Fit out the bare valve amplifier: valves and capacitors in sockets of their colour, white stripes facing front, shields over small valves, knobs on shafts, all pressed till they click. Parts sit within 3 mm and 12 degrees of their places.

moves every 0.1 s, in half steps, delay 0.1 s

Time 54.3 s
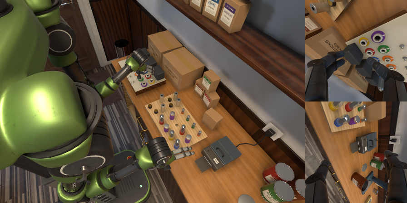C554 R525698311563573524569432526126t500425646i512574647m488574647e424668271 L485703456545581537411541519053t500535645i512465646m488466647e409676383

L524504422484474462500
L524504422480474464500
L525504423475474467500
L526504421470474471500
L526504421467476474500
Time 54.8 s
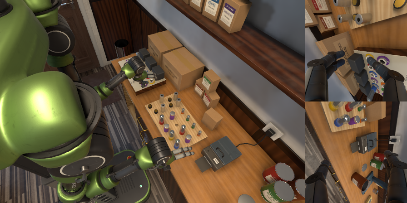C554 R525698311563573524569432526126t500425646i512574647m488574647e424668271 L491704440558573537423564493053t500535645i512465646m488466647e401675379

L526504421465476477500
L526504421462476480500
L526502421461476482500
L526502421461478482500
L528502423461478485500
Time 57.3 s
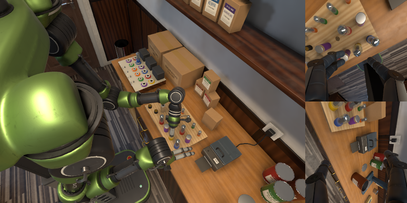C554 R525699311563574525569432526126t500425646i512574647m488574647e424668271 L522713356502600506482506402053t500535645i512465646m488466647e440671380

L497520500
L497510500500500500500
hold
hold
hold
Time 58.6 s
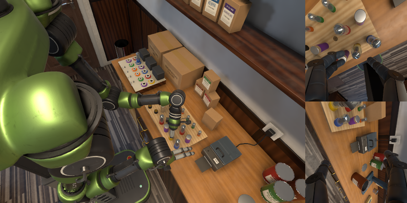C554 R525699311563574525569432526126t500425646i512574647m488574647e424668271 L522715357501600506482506402053t500535645i512465646m488466647e439671380

hold
L498510499t500495500i500505500m500505500
L498520499
L498534499t500495500m500505500
L499542502t500495500i500505500m500505500
L499544502t500495500m500505500
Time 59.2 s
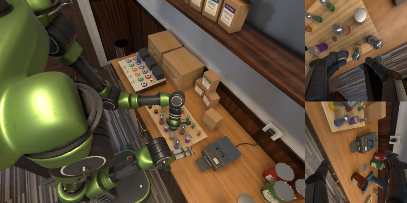C554 R525699311563573525569432526126t500425646i512574647m488574647e424668271 L522719357501600506482506402043t500530645i512470646m488470647e439671380

L497538500t500495500i500504500m500505500
L497524500t500495500i500504500m500505500
Lt500495500i500504500m500505500
Lt500495500i500504500m500505500
Lt500501500i500504500m500502500
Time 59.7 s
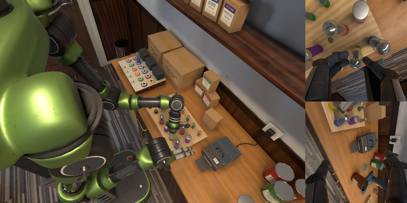C554 R525699311563573525569432526126t500425646i512574647m488574647e424668271 L522726357501600506482506402029t500523646i512476646m488477647e439671380

Lt500501500i500504501m500500499
Li500504501
Li500505500
Lt500493498i500504498m500505499
Lt500483493i500512495m500513496
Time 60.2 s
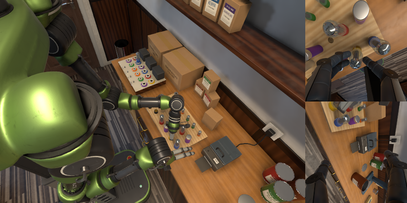C554 R525699311563574525569432526126t500425646i512574647m488574647e424668271 L522726357501600506482506402028t500524646i512480647m488478646e439671380

L497498500t500474488i500519492m500520493
L498484499500500497500
L497468500498502496500t500480492i500517493m500517494
L495454503497508488500
L493446509496514479500m500518494
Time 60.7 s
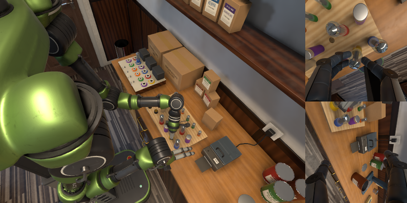C554 R525699311563574525569432526126t500425646i512574647m488574647e424668271 L522722357504600505481506402023t500520644i512481646m488479646e437671380

L489442520497522472500
L486444530498528468500
L482452542502530466500
L480462548504532465500t500479492i500518493m500519493
L479470552509532466500t500481493i500517494m500518494
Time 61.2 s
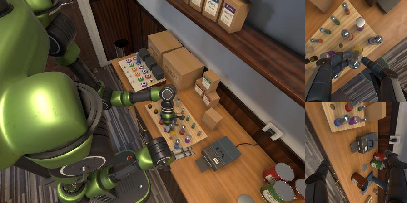C554 R525699311563573525569432526126t500425646i512574647m488574647e424668271 L520710365531595501462513408023t500521644i512481646m488479646e427674383

L478478554512534466500
L478484554515534468500
L479488555518532468500
L481492554521532471500
L479494552524532473500
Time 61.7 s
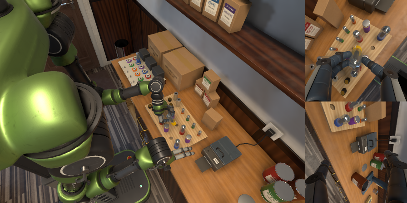C554 R525698311563573525569432526126t500425646i512574647m488574647e424668271 L516707377553585501446535423023t500521644i512481646m488479646e414676384

L479496552529532477500
L480496551532530479500
L482496552532530482500
L483496550534530486500
L482498552537530489500
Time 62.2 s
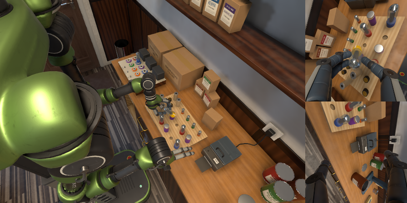C554 R525698311563573525569432526126t500425646i512574647m488574647e424668271 L513706388565576506437558448023t500521644i512481646m488479646e405676383

L483496550537530491500
L483496550538530497500
L483496550537530501500
L483496550538528504500
L483496550539528505500t500477491i500519492m500520492
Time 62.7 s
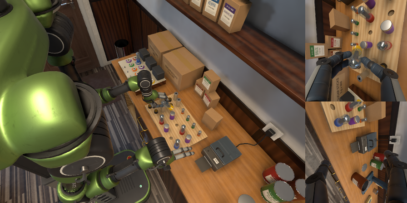C554 R525698311563573525569432526126t500425646i512574647m488574647e424668271 L510705398568573510430568478023t500521644i512481646m488479646e402676382

L484496549538528507500t500478492m500519493
L484496549538530507500t500481493i500517494m500518494
L484496549537530509500
L484496549537530511500t500479492i500518493m500519493
L484494549536530516500t500476489i500520491m500521491
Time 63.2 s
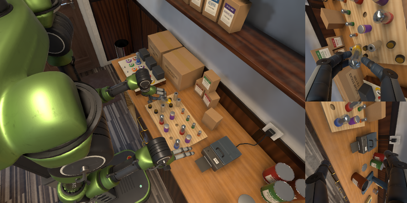C554 R525698311563573525569432526126t500425646i512574647m488574647e424668271 L507705409567573515426565514023t500521644i512481646m488480646e401675382

L484494549534530519500t500479492i500518493m500519493
L487494548531530522500t500476490i500520492m500521492
L487494548529530525500t500473488i500522491m500523490
L487494548526530525500t500472487i500523490m500525490
L486496547525530527500
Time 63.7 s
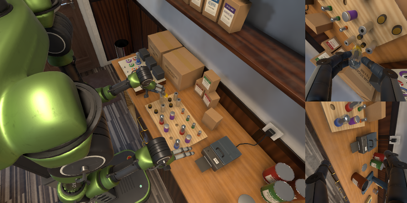C554 R525698311563573525569432526126t500425646i512574647m488574647e424668271 L504704420558580517423546545023t500521644i512481646m488480646e405676382

L486496550520532529500m500525489
L487494548516532531500
L487494548514532531500
L487494548514534531500
L486494550511536531500
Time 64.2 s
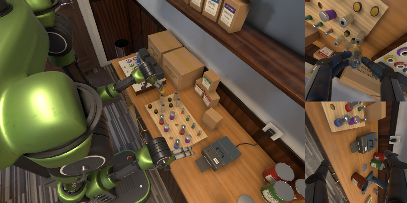C554 R525698311563573525569432526126t500425646i512574647m488574647e424668271 L501703431543589515430522567023t500521644i512482646m488480646e411676384

L485494552509536530500
L485494554506536531500
L484494556505538529500
L484494559500538528500
L483492560500540526500
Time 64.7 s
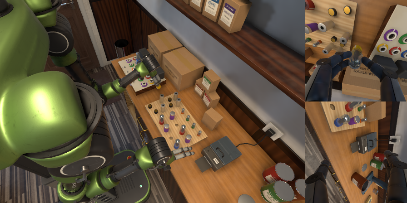C554 R525698311563573525569432526126t500425646i512574647m488574647e424668271 L497702443525596509449505586023t500521644i512482646m488480646e419675388

L483494563499540524500
L481494566497542523500
L479494572495542522500
L478494577494542521500
L479498575494538518500
